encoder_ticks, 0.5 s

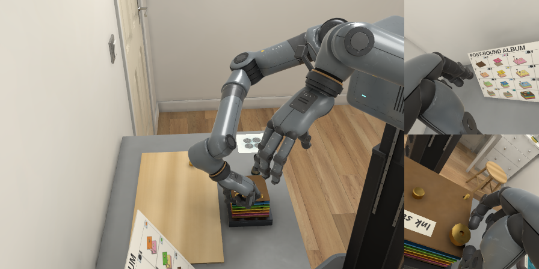R joints 36 56 -50 95 102 -83 -97, 458 -204 942, 0 1 -100, -66 75 1, 12, tips 18 27 107, 26 67 110, 6 43 75, -13 40 67. L joints 98 57 -64 86 -103 85 -129, 607 65 1365, 0 0 -100, -100 0 0, 96, tips 17 13 122, 29 -106 123, 6 -107 125, -18 -107 121. Torso joints 818. Base. Camera 1104 473 1858, -49 -65 -58, -79 61 -3
2457,2685,1475,3130,3206,1098,946,12,18,27,107,26,67,110,6,43,75,-13,40,67,3169,2694,1315,3025,882,3012,578,96,17,13,122,29,-106,123,6,-107,125,-18,-107,121,818,0,0,2048

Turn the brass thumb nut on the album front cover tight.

2286,2829,1538,3292,3147,1449,1370,12,17,24,107,26,62,109,6,43,75,-13,40,67,3172,2691,1316,3023,882,3015,579,96,17,13,122,29,-106,123,6,-107,125,-18,-107,121,817,0,0,2046
